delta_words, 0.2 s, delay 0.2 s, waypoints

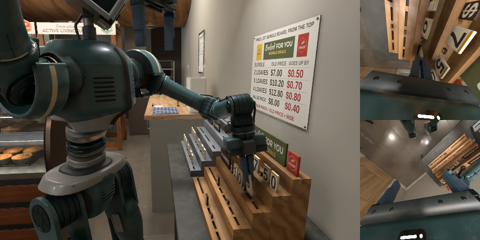R -52 -55 532, 0 100 0, 42 0 91, 110. L 197 306 625, 14 98 -10, 99 -13 9, 5. Base. Camera 1288, 0 22 98, 100 0 0

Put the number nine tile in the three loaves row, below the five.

R up 1 L left 1 down 10 tipaway 0 close 5 B500500500
